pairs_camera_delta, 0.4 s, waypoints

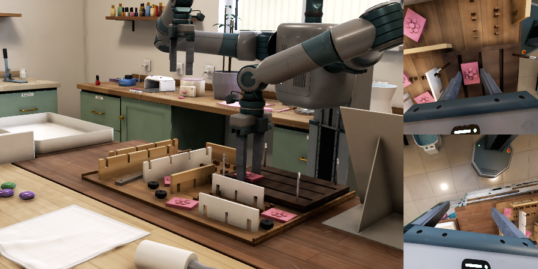R -77 -238 1827, -3 98 21, 46 20 -87, 128. L 128 106 1343, -3 98 21, 68 -13 72, 56. Base. Camera 425, 3 -98 -21

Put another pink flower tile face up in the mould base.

R: position x=+0 y=+0 z=+0 rotation rx=+0.0 ry=+0.0 rz=+0.0 | L: position x=+1 y=-33 z=-14
